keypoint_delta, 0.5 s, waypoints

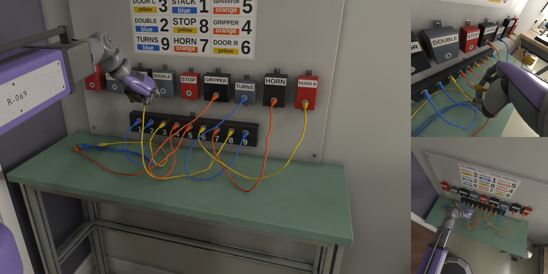R -197 345 984, -13 93 35, 99 10 13, 0, tips 17 36 104, 19 59 103, 7 32 70, -8 29 64, -17 31 56. Base. Camera 1367, 0 42 91, 100 1 0

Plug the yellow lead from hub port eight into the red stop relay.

R586503540528501510536502494t501511494i502490494m500500500r500500499l501500501 B500500500
